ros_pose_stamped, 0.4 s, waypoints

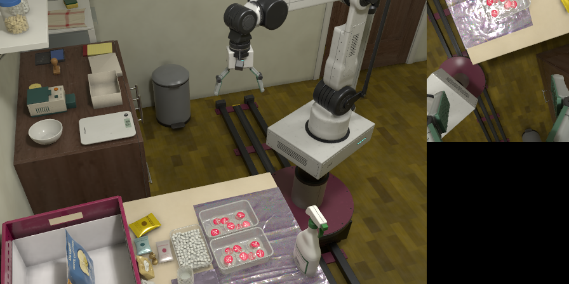R -12 -519 440, 7 -4 -100, -58 -82 -1, 126. Base. Camera 832 -1381 1299, -56 50 -67, 66 75 0
pose: {position: {x: -0.0116, y: -0.5189, z: 0.4396}, orientation: {x: 0.952, y: -0.302, z: 0.042, w: 0.009}}
gripper: {position: 0.1260}
base: {forward: 0.0000, left: 0.0000, turn_left: 0.000}

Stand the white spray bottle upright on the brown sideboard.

pose: {position: {x: 0.0539, y: -0.5461, z: 0.4121}, orientation: {x: 0.994, y: 0.011, z: 0.087, w: 0.059}}
base: {forward: 0.0001, left: -0.0001, turn_left: 0.000}
